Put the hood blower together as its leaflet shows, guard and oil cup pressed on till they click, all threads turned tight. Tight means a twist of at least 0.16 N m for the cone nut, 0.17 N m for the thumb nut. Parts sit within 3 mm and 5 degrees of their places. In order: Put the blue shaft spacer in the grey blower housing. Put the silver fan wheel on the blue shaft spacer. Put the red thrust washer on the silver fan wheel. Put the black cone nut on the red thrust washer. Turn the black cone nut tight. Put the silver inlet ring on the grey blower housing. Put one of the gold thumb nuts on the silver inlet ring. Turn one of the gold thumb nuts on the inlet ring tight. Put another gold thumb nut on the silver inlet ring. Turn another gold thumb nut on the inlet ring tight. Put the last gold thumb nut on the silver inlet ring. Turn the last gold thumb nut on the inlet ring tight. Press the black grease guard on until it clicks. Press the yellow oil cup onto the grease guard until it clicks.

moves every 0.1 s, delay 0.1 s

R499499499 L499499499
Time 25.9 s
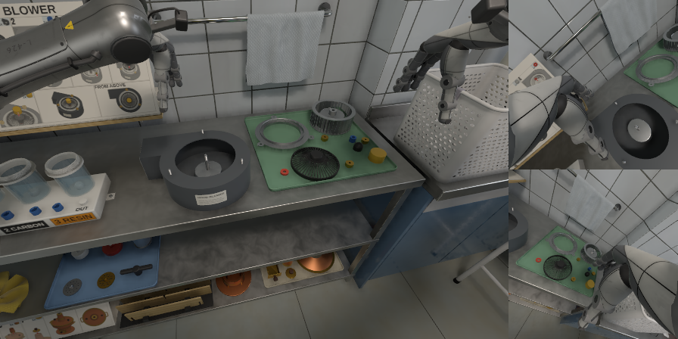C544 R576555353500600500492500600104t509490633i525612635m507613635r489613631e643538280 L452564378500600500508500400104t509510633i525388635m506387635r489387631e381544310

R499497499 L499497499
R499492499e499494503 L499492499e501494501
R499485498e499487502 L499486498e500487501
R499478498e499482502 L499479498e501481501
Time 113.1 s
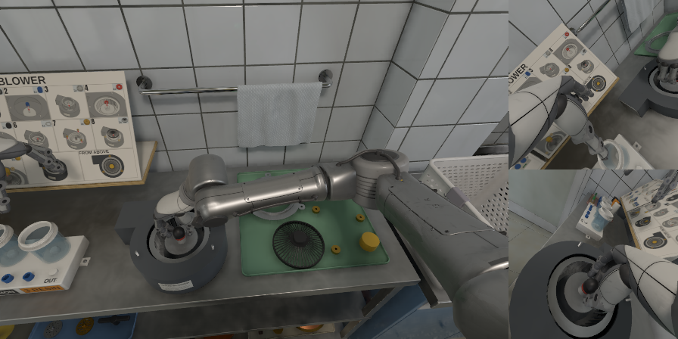C544 R448642338502600501400502502036t514525634i526577636m507577636r489545566e560584334 L379598339500600500474500404104t509510633i525388635m506387635r489387631e346529232

R500497500498453501500
R501497499498451500500m500499500
R500498498499448500500r500500501
R500499497499446500500t501504500i500494500m500496500
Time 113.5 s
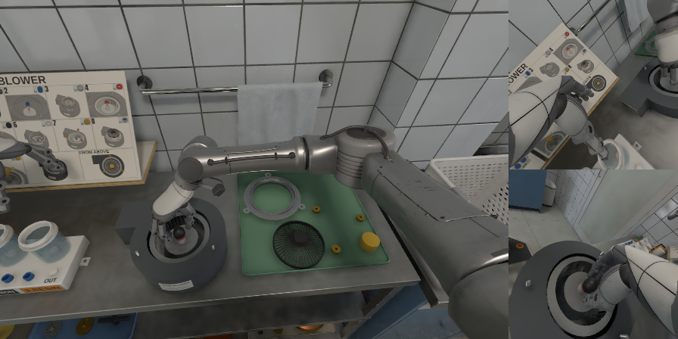C544 R449642339501600501423501436035t514525634i526576636m507577636r489544571e549576336 L379598339500600500474500403104t509510633i525388635m506387635r489387631e346529232

R500499497499445500500t501505500i500493500m500494500
R500499497499457499500t501505500i500493499m500494499
R500499497499479499500t501504500i500498499m500494499
R502499498500494499500t500499500m500494500
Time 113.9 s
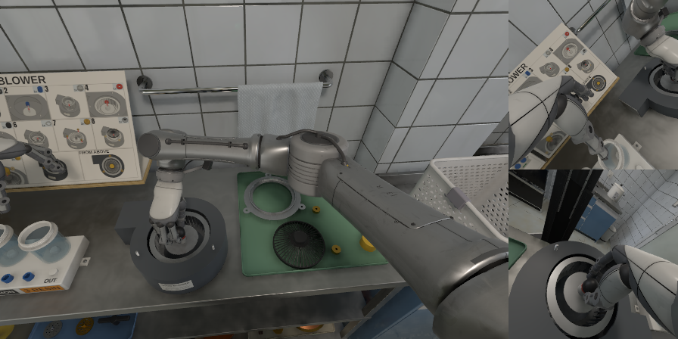C544 R448643339499600500487499401026t515528634i526570636m507571636r489544571e527576331 L379598339500600500474500403104t509510633i525388635m506387635r489387631e347529232

Rt500501500i500499500m500501500e493495499
Rt501508498i499496499m500498499r500500499
Rt502516496i499493498m500495497r500500497
Rt502519495i498491498m500491497
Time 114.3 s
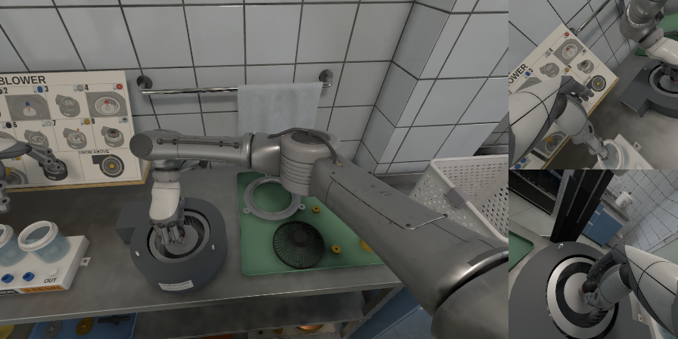C544 R448642338500600499493499400025t515528634i526569635m507570636r489544571e524574331 L379598339500600500474500404104t509510633i525388635m506387635r489387631e346529232

R501499499500512500500t501512497i499494499m500494498r500500497
R501499499500534500500t501512497r500500497
R501499500501550500500t501512497i499494498r500500497
R502499500501554500500t501513497r500500497e556501511
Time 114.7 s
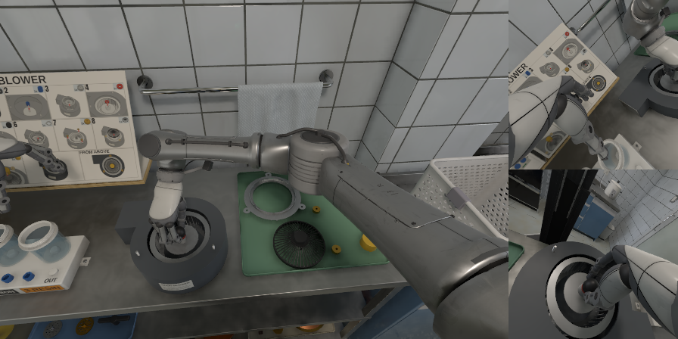C544 R449643339501600500469500405023t515529634i526569636m507569635r489544567e532575333 L380598339500600500474501404104t509510633i525388635m506387635r489387631e347529232

R502499500500553501500t501515496i499493498m499493497r500501497
R502499500500550501500t501516496i499492498m499492497r500501497
R502500499500547501500t501517496r500501497e534509499
R502500498500547502500t501517496e529544487
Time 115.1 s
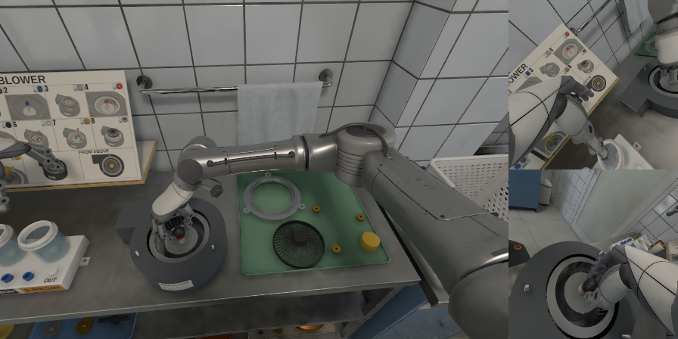C544 R448642339502600500411502455023t515530634i526569635m506569635r489545563e553574337 L379598339500600501474501403104t509510633i525388635m506387635r489387631e346528232

R502499499501549502500t501517495r500501498e520560479
R502499499501552501500t501517495
R501500499501554500500t501516495i498491497m500491496r500502499
R501499499502555500500t501515496
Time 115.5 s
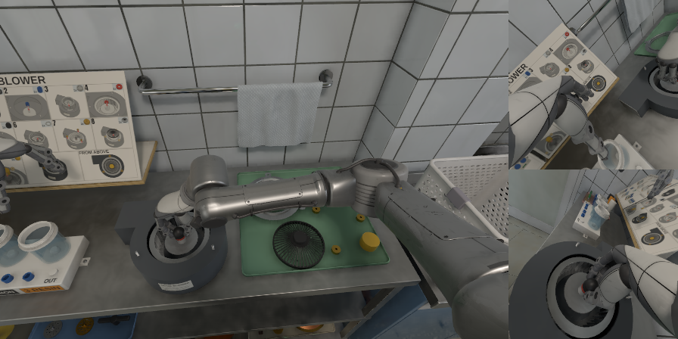C544 R448643339501600498404501526023t515531634i526569636m506570635r489546561e561594329 L379598339500600500474500404104t509510633i525388635m506387635r489387631e346529232

R501499499502553499500t500513497i499492498m500493497e468531481
R501499499501535500500t500505499i500497499m500497499r500499500e475512492
Rt500501500i500501500m500501500
R502498499501501499500t500500499
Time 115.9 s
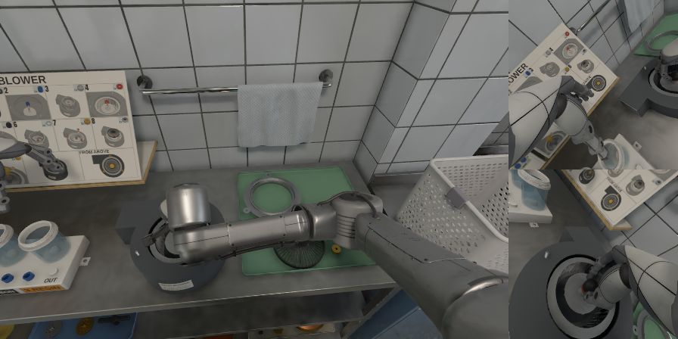C544 R449642339499600498444501583023t515529634i526569635m506570635r489547560e552607323 L379598339500600500474500403104t509510633i525388635m506387635r489387631e347529232

R502498499501496499500i500501500m500501500
R501498500501479499500t500499500i500501500m500501500
R501498500500458500500t500497500i500503500m500503500
R501497499500448500500t499495500i500507500m500505500r500499503
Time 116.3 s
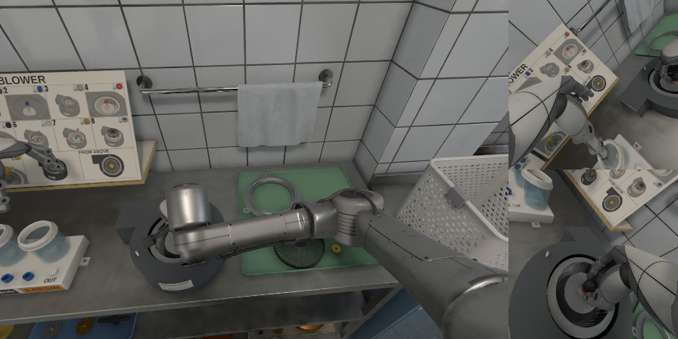C544 R449642339500600500434501575027t515528634i526571636m506572635r489546560e554604324 L379598339500600501474501404104t509510633i525388635m506387635r489387631e347529232

R502497500499446501500t499497500i499505500r500499506
R501497500499448501500t500499500r500499507
R501497501499451501500r500499506
R501498501499453501500i500499500r500499505
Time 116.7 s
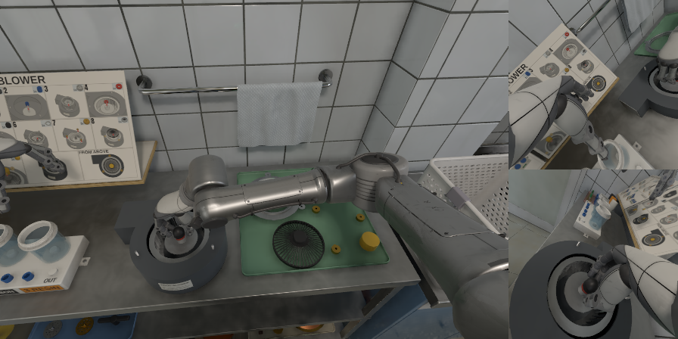C544 R448642338502600500400502506036t514524634i526577636m506576635r489545566e561586333 L379598339500600500474500404104t509510633i525388635m506387635r489387631e346529232

R500497500499454501500
R500497499499452501500
R500498498498448500500r500500501
R500499497498446500500t500502500i500497500m500497500
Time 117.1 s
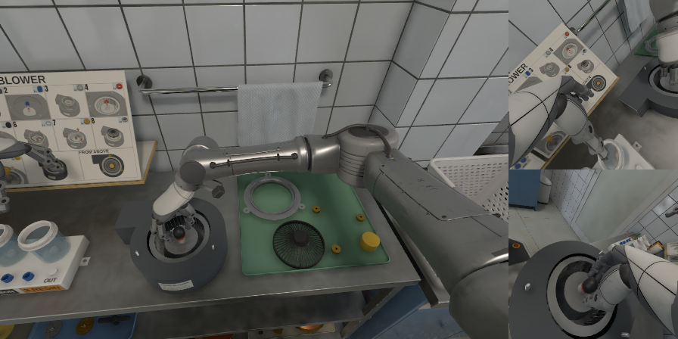C544 R449642339501600501415501447035t514525634i526576636m506576635r489544570e550575336 L379598339500600500474500403104t509510633i525388635m506387635r489387631e346529232

R499499497499445500500t501504500i500494500m500495500
R500499497499454499500i500494500m500495500
R501499497500474499500t501504501i500494500m500495500
R502499498500491499500t500499501i500494500m500495500
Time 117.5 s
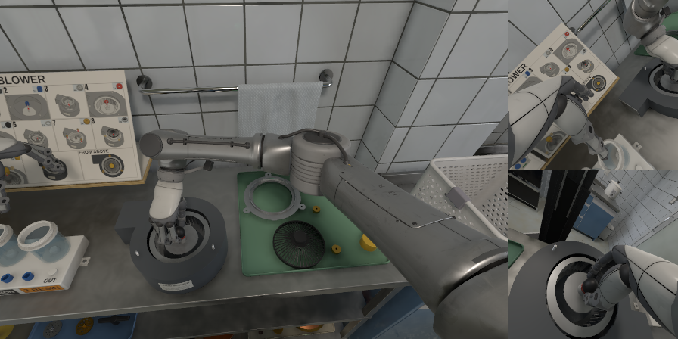C544 R448642338499600499485499401027t515528634i526571636m506572636r489544571e527575332 L379598339500600500474500403104t509510633i525388635m506387635r489387631e347529232

R502499499t500499500i500498500m500495500
Rt501504499i500497499m500499499
Rt501512497i499495498m500497498r500500499
Rt502518496i499492498m500494497r500500497
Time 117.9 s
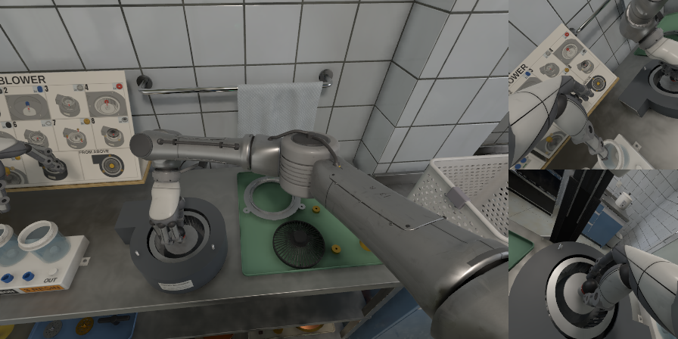C544 R448642338500600499493499400025t515527635i526568636m506569636r489544571e524575331 L379598339500600501474500404104t509510633i525388635m506387635r489387631e346529232

R501499499501509500500t502520495i498490497m500492497e506498503
R501499499501530500500t502519495r500500497
R502499499500547500500t501518495r500500497
R502499500500554501500t501518495r500500497e557504511
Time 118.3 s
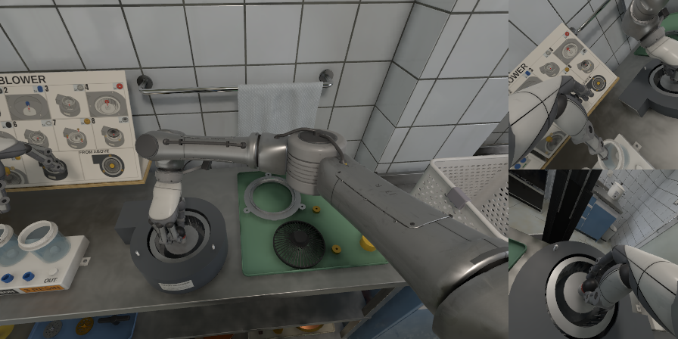C544 R448643339501600500473500404022t515530634i526568636m506568635r489544568e531575333 L380598339500600500474500404104t509510633i525388635m506387635r489387631e347529232

R502499500500554501500t501518495i498490497r500500497
R502499500500552501500t501517495r500501497
R502500499500549501500t501517495r500501497e537507500
R502500498500548501500t501517495r500501497e530539489
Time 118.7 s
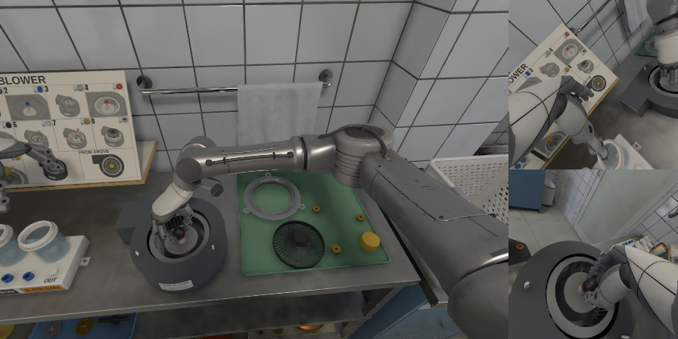C544 R448643339502600500412502453022t515530634i526568636m506568635r489544564e552575337 L379598339500600500474500404104t509510633i525388635m506387635r489387631e346529232

R502499498500549501500t501517495e521558480
R502499499501552501500t501517495r500501498
R502499498502554501500t501517495
R501499498502555500500t501517495i498489496r500501499
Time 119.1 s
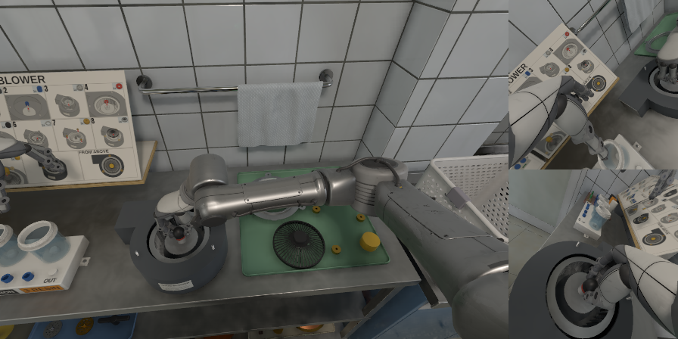C544 R448643339501600498403501525022t515530634i526569636m506568635r489545561e561593330 L379598339500600500474500404104t509510633i525388635m506387635r489387631e346528231

R501499499501554500500t501514496i498490497m500493497e467533479
R501499499501537500500t500506499i499496499m500497499e474514489
Rt500501500i500501500m500501500
R501498499t500499500r500499500
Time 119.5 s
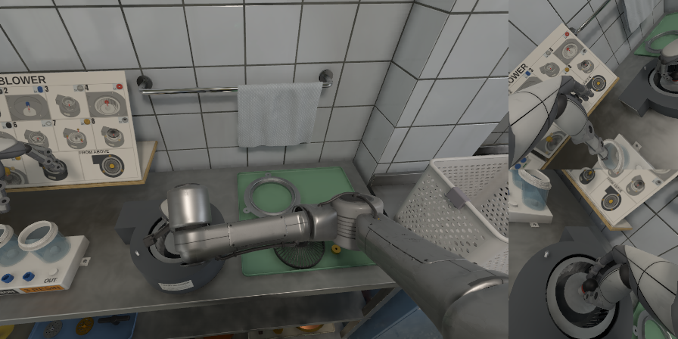C544 R449643339499600499440501580022t515530634i526568636m506569635r489546560e552607322 L379598339500600500474500404104t509510633i525388635m506387635r489387631e347529232

R502498499501498499500i500501500m500501500
R501498499500480499500i500501500m500501500
R500498499500459500500t500498500i500502500m500502500
R501498499500449501500t499495500i499506500m500506500r500500503
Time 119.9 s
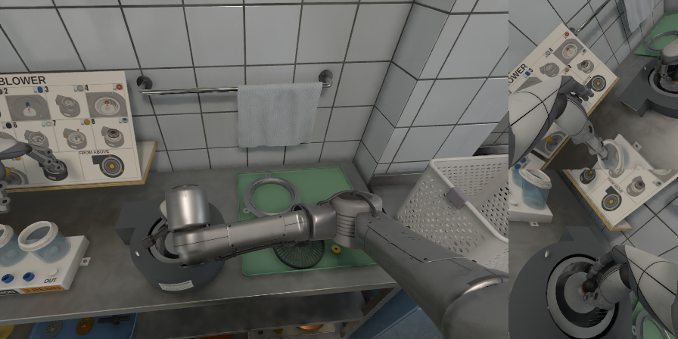C544 R449643339501600499435501576026t515528634i527571636m506571636r489545560e554605324 L379599339500600500474500404104t509510633i525388635m506387635r489387631e347529232

R502497500499446501500t499495500r500499506
R502497500499448501500t500498500m500503500r500498507
R501497501499451501500t500501500r500499506
R500497501499453501500r500499505
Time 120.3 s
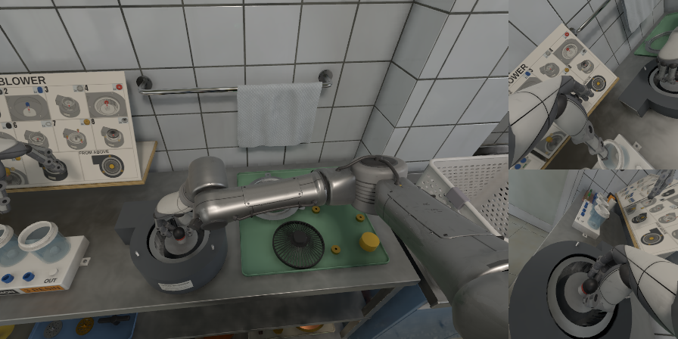C544 R448643339502600500402502517036t514524634i526576636m506576636r489544564e561587333 L379598339500600500474500404104t509510633i525388635m506387635r489387631e346529232

R500497500499454501500i500500499
R500497499499452501500r500500502
R500498498498449500500
R500499498499446500500t500503500i500497500m500497500
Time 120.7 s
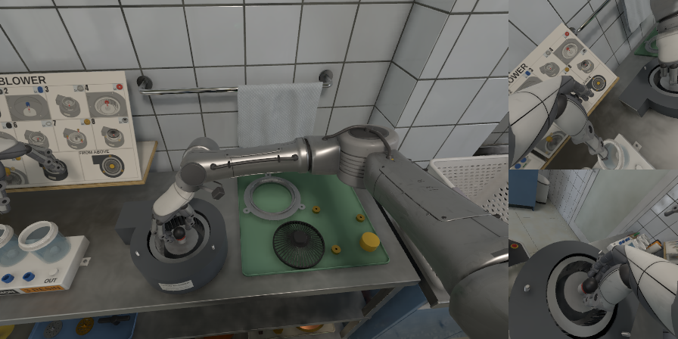C544 R448643339500600501419501441035t514525634i526576635m506576636r489543571e550576336 L379599339500600500474500403104t509510633i525388635m506387635r489387631e346529232

R500499497499445500500t501505500i500496500m500495500
R501499497499452499500t501505500i500496500m500495500
R501499497499472499500t501505500i500496500m500495500
R501499498500490499500t500499500i500496500m500495500
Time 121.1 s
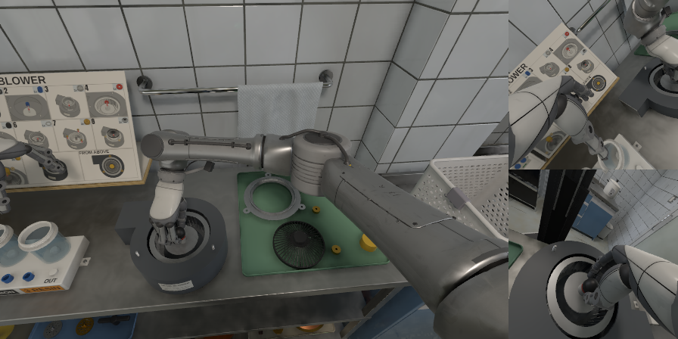C544 R448643339499600499484499401027t515529634i526573635m506572636r489543571e528576332 L379599339500600500474500404104t509510633i525388635m506387635r489387631e347529232

Ri500496501m500495500
Ri500498500m500500499
Rt501508498m500497498
Rt502516496i499497498m500495497r500500497
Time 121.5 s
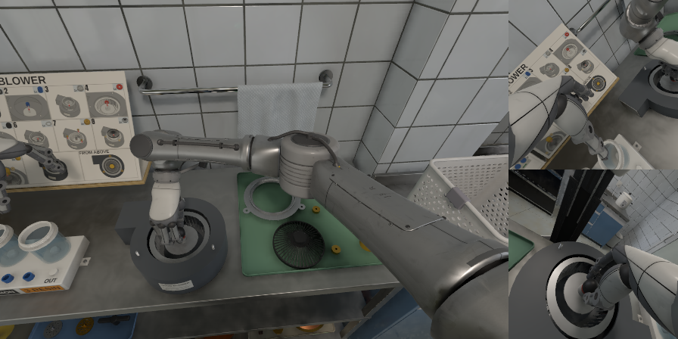C544 R448643338500600499493499400025t515527634i526569636m506569636r489543571e524575331 L379598339500600501474500404104t509510633i525388635m506387635r489387631e346529232

R501499499500507500500t502517496i499495498m500493498
R501499499500526500500t501513497m500494498r500500497e526502508
R502499499501544500500t501512497r500500497
R502499499500551500500t501512497r500500497
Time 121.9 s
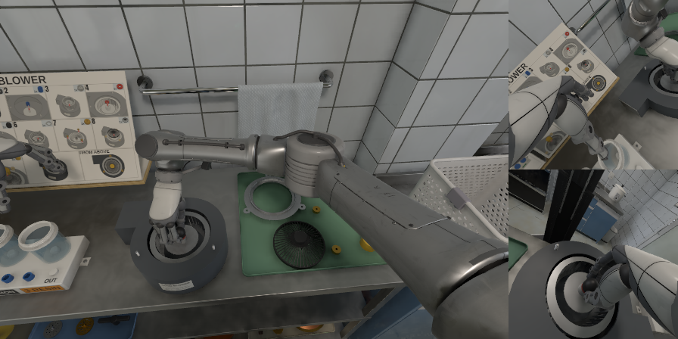C544 R448643339501600500476500403022t515530634i526570635m506568635r489543568e530576332 L380599339500600500474500404104t509510633i525388635m506387635r489387631e347529232

R502499499500552501500t501514496i499494498m500493497r500500497e551500509
R502499499500550501500t501516496i499493498m500492497r500501497
R502499499500548501500t501517495i498492498r500501497e538500502
R502500498500547501500t501517496r500501497e532530492
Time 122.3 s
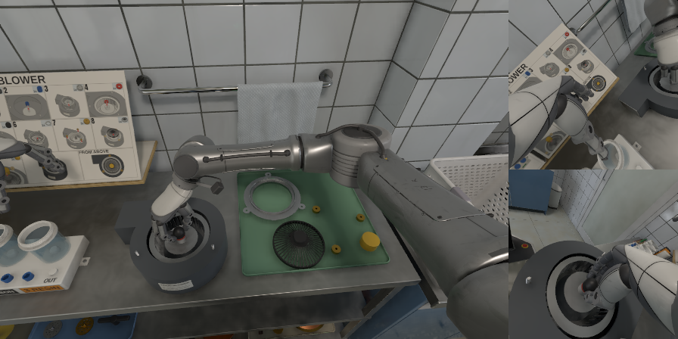C544 R448643339502600500415502447022t515531634i526570635m506568635r489544564e551574336 L379598339500600500474501404104t509510633i525388635m506387635r489387631e346528232

R501499498500547502500t501516496r500501498e524555482
R502499498501549502500t501517496
R501499498501551501500t501517495r500502499
R501499498501553500500t501516495
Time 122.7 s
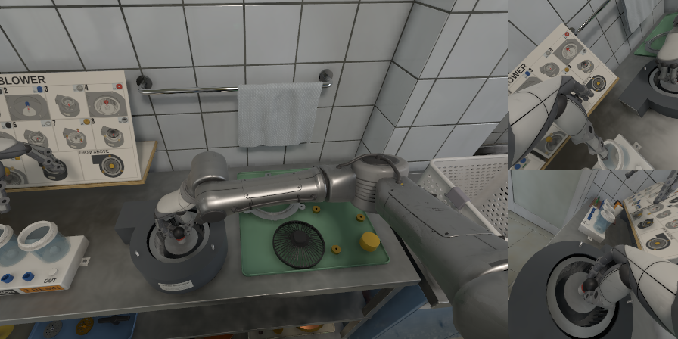C544 R448643339501600499401501516022t515531634i526570635m506569635r489545561e561592331 L379598339500600500474500404104t509510633i525388635m506387635r489387631e346529232

R501499499501551500500t501514496i499493498m500492497
R500499499502534500500t500506499i500497499m500497499r500499500
Rt500501500i500501500m500501500
R501498499501502499500t500500499
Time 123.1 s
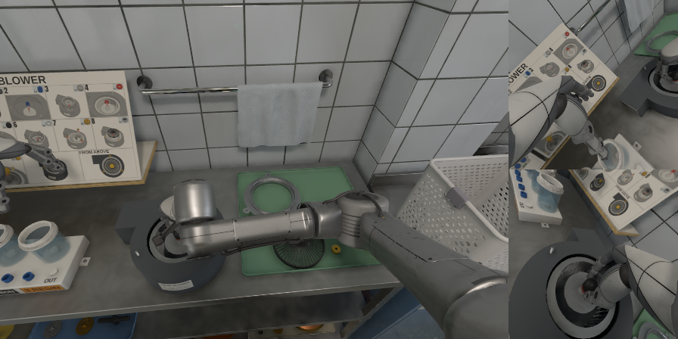C544 R449643339499600498431501572022t515531634i526570635m506569635r489547560e554607322 L379598339500600500474500404104t509510633i525388635m506387635r489387631e346529232

R501498499500498499500t500500499i500501500m500501500
R500498499500481500500i500501500m500501500
R500498499500460500500t500498500i500502500m500502500
R502498500500450500500t499495500i500505500m500506499r500499503
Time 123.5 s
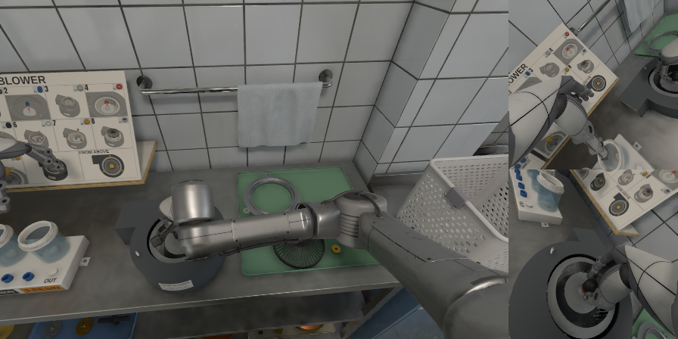C544 R448643339500600499426501568026t515529634i526572635m506571636r489546561e556606324 L379598339500600500474500404104t509510633i525388635m506387635r489387631e347529232

R502497501500448501500i500504500r500499506
R502498500499448501500t500497500r500498507
R501499500499450501500t500501500i500499500m500501500r500499508
R501499501499452501500t501505500i500496500m500496500e474471510
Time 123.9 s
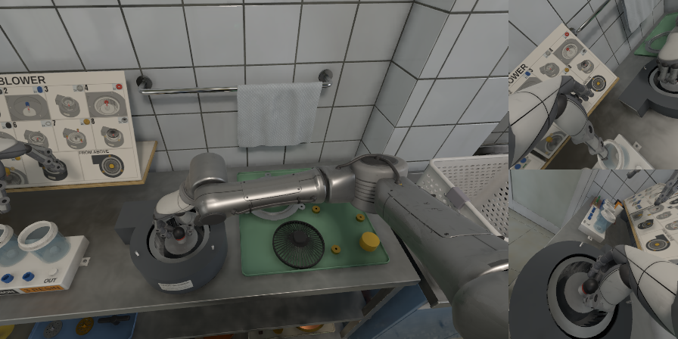C544 R448643338501600500400502497036t514524634i526576635m506577635r489544566e560586333 L379598339500600500474500404104t509510633i525388635m506387635r489387631e346529232

R500499500499451500500i500495500
R500498498498460501500t501504500i500495500m500496500
R500497498498479501500t500503500i500495500m500496500
Rt500499500i500495500m500496500
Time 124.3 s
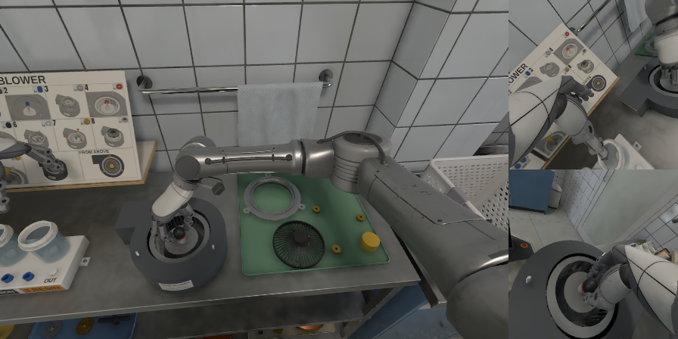C544 R448643339500600501421501439028t515528634i526572635m506573635r489544571e549578335 L379598339500600500474500403104t509510633i525388635m506387635r489387631e346529232

R502499498i500499500m500496500
Rm500496500
Rt500503500i499496499m501500500
Rt501509498i499493498m500497498r500500498
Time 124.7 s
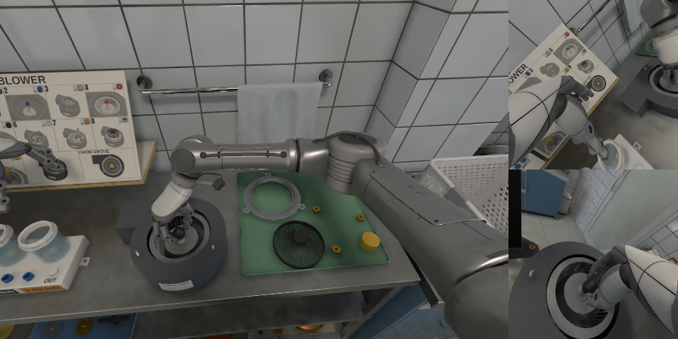C544 R448643339500600499428499431026t515527634i526570636m506569635r489544571e547579335 L379598339500600501474500404104t509510633i525388635m506387635r489387631e346529232

R501500500500510500500t501512497i499492498m500496498r500500497
R502500500501528499500t501515497i499491498m500494498r500500497
R502499500501540500500t501517496i498490498m500493498r500500497
R502499499500543501500t501519495i498488497m500491497r500500497
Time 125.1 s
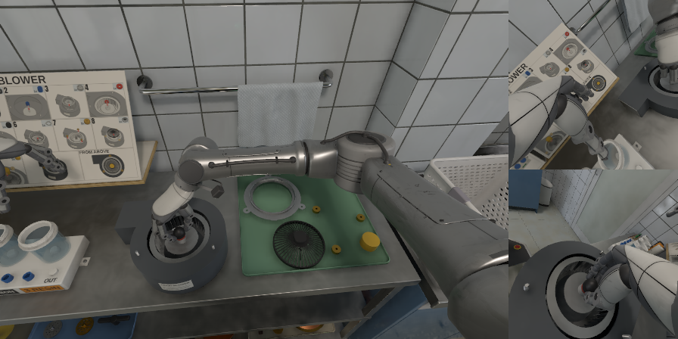C544 R448643339501600500412501453023t515530634i527569636m507569635r489544568e552578336 L379598339500600500474500404104t509510633i525388635m506387635r489387631e347529232

R502500499500543501500t502521494i497487496m499490496r500500497
R502500498500543500500t502524492i497486495m499489495r500500497e514534488
R502499499501535501500t502525492i497486495m499488495r500501497
R501499500501517501500t502525491r500501497
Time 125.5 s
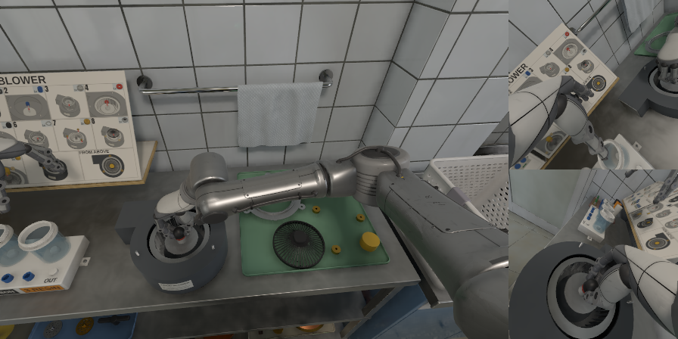C544 R448643338501600498401501514021t515531634i526567636m507570635r489544565e561585333 L379598339500600500474500404104t509510633i525388635m506387635r489387631e346529232

R501499500501505501500t502524492r500501497
Rt502524492r500501498
Rt502524492r500501498
Rt502524492r500502499
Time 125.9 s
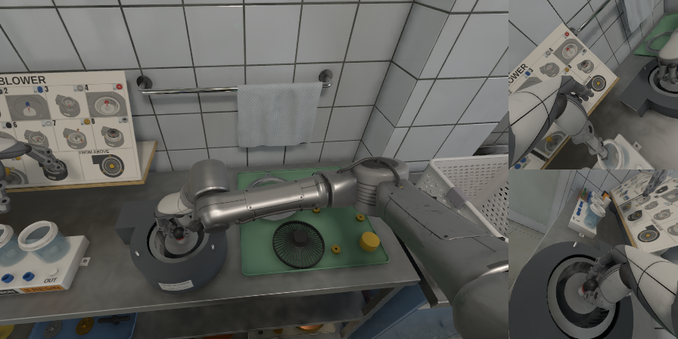C544 R448643339499600499403500523021t515531634i527567635m507569635r489545561e562591331 L379598339500600500474500404104t509510633i525388635m506387635r489387631e346529232

R501499500500510499500t502524492
R502499500500527499500t502524492
R502499500501538500500t502524492
R502499500501542500500t502524492
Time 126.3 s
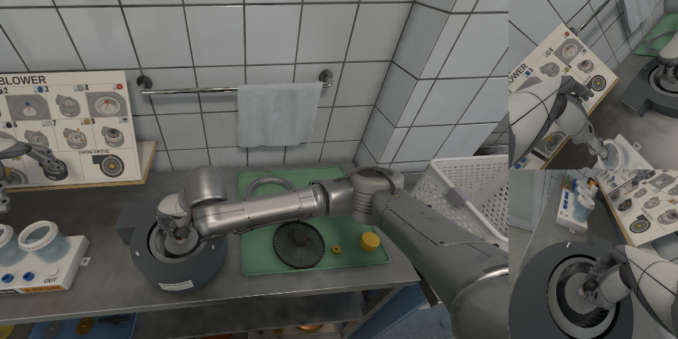C544 R448643339500600499412501547021t515531634i527567635m507569635r489547560e561595329 L379598339500600500474500404104t509510633i525388635m506387635r489387631e346529232

R502499500501534500500t502524492e478519489
R502499501501517499500t502524492m499486494
Rt502523492i497490496m499485493
Rt502525491i497488496m499482493
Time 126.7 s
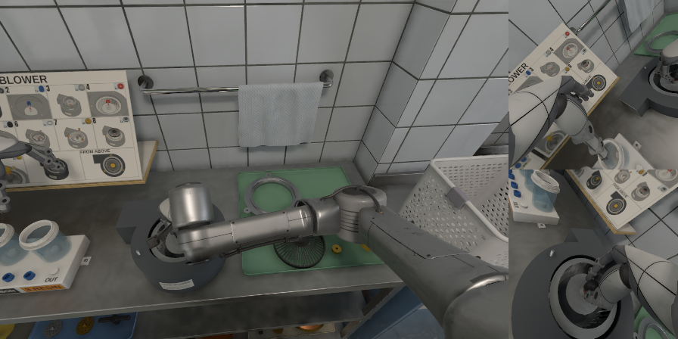C544 R448643339500600499435500576020t515532634i527565635m507570635r489547560e555604325 L380598340500600501474501404104t509510633i525388635m506387635r489387631e347529233

Rt502526491
Rt501513496i498494498m500491497
Rt500499500i499500500m500500499
Ri500501500m500501500
hold
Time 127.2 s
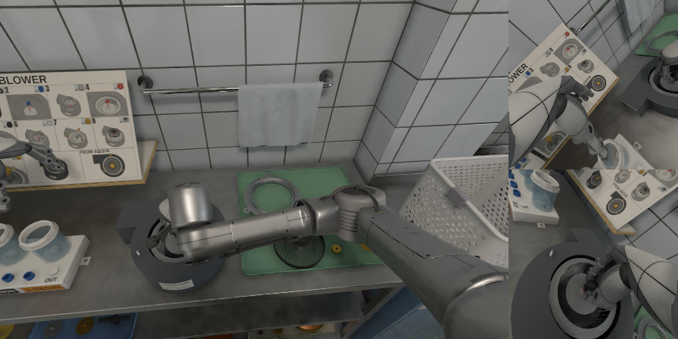C544 R448643338500600500435500576020t515531634i528565635m507571636r489547560e554604325 L380598340500600501474501404104t509510633i525388635m506387635r489387631e347529233

Rt500501500i499499499m500501500
Rt500500499i499499499
Rt499497500i499503499m500505500
Rt499495500i499507499r500498505
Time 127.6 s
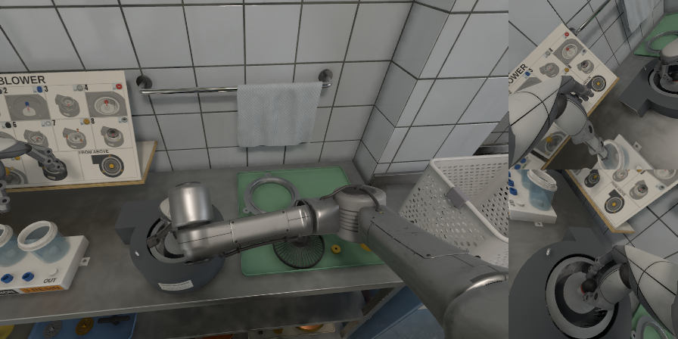C544 R449642339500600500436500577026t515528634i528569636m507572635r489547560e554604324 L379598339500600500474500404104t509510633i525388635m506387635r489387631e346529232

Ri499508499m500503500
Rt500499500i498505500r500499506
Rr500499506
R500499498i499499501
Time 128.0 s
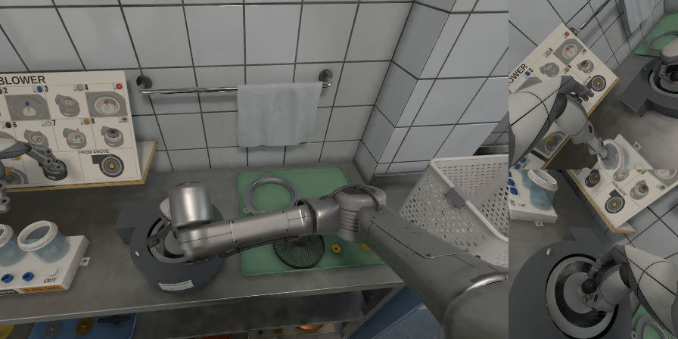C544 R449643339500600500436500577036t514524634i527576635m507576635r489545565e554604325 L379598339500600500474500403104t509510633i525388635m506387635r489387631e346529232

Rr500499504
Rr500499502
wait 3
Lr500509501
Lr499540495
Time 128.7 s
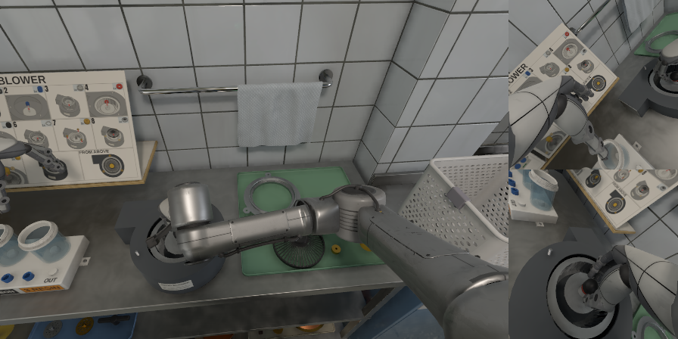C544 R448643339500600500435500576035t514525634i525576636m507576635r489543571e554604325 L379598339500600500474500404104t509510633i525388635m506387635r489387631e346529232

Li501500500r500566467
Lr500555446
Lr502526452
Lr501505475
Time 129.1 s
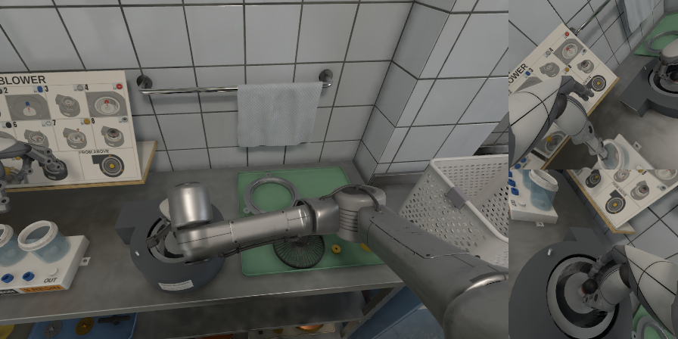C544 R448643339500600500435500576035t514525634i525576636m507576635r489543571e554604325 L379598339500600500474500404104t509510633i525388635m506387635r487445612e346529232

Lr501500491
Lr500500495
R501495499500498500500t499497500i500504500m500503500 L505500500500502500500t501495501i500504501m500503500
R501489499500496500500 L511503503500505500500t501491501i500508501m500507500
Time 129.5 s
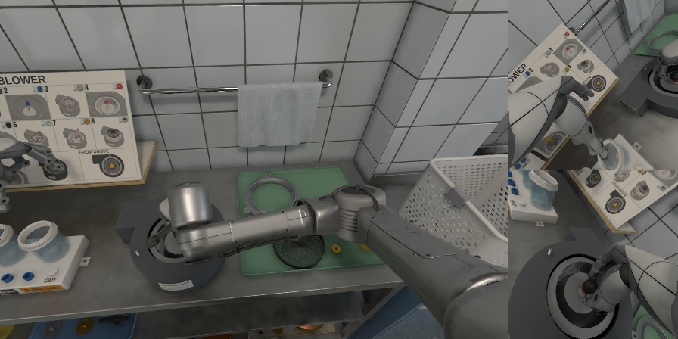C544 R448643339500600500435500576035t514525634i525576636m507576635r489543571e554604325 L379598339500600500474500404104t509510633i526388635m506387635r489457573e346529232

R505482501500493500500m500503500 L519507506500508500500t502489500i500510500m500510500
R512478506500491500500 L527511510500510500500t502490500i500510500m500511500
R523483512500490501500 L534514513500512500500t502491500i500509500m500511500
R535494519499489501500 L541516516500513500500t502490500i500510500m500511500e498538535
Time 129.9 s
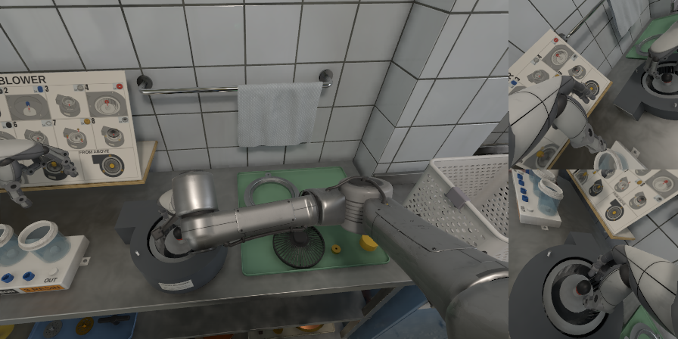C544 R451636340501600500428500570041t514522634i526580636m507580635r489543571e557599328 L387602342500600500463500407083t511498634i526399636m506398635r489457572e345537238

R543503523499489500500 L546518517500513500500t502490500i500510500m500511500e502538540
R546506525500489500500 L547518518501512500500t502489500i500510499m500511500e505539541
R546506524500490500500 L546519517501512500500t502490500i500510500m500511500
R545505524500490500500 L545519517500512500500t500498500i500502500m500502500
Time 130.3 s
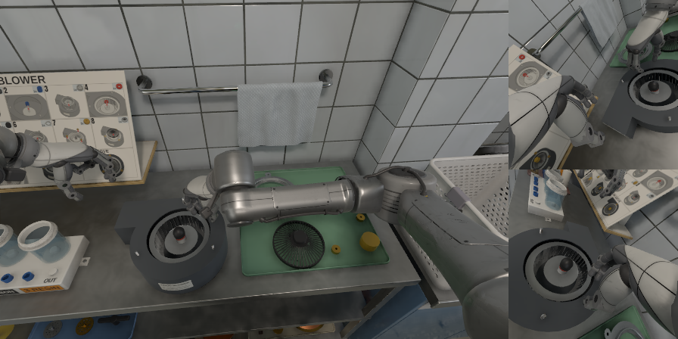C544 R467636349500600500418500557041t514522634i525580636m507580635r489543571e577593327 L405610350500600500446500416058t513486634i526412636m506412635r489457572e345553253

R544507524499489500500 L545519516500512500500t501483497i499509499m500508498r500499498
R544509524499489500500 L545518517501512500500t500501500i500502500m500502500r500499500
R544511524500490500500 L546518517501513500500t500499500i500503500m500503500
R544512524500490500500e527477495 L545519517501513500500t500491498i500506499m500505499r500500499
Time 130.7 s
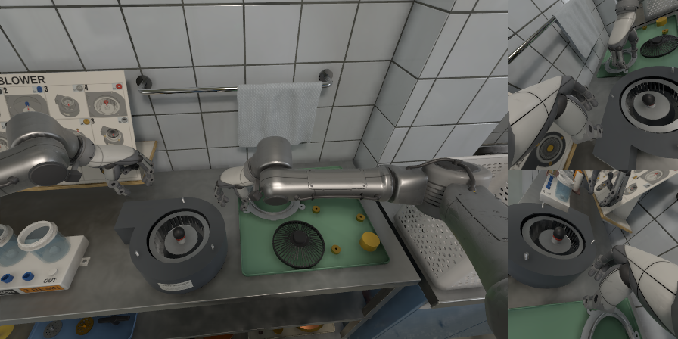C544 R486640360500600499409501542041t514522634i525580636m507580635r489543571e594586325 L425619357500600500431500427037t515474633i525421635m506421634r489456571e352567271

R544512523500490500500e522478496 L545518518501512500500t500500501i500501500m500501500r500501500
R544512523500490500500 L545518517501512500500i500499500
R544512523500489500500 L545519517500512500500
R544512524500489500500 L545519517500512500500
